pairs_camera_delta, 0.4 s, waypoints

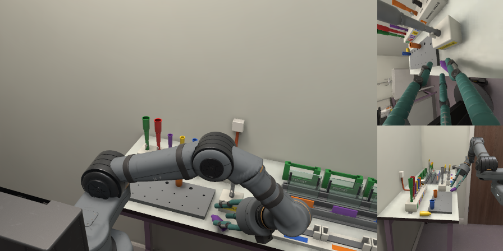R 101 274 1071, -48 20 86, 87 22 43, 42. Base. Camera 1641, 2 -87 -50

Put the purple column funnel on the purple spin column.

position x=-3 y=+18 z=+13 rotation rx=-0.1 ry=+0.5 rz=+0.1 | base forward=+0 left=+0 turn_left=+0.0
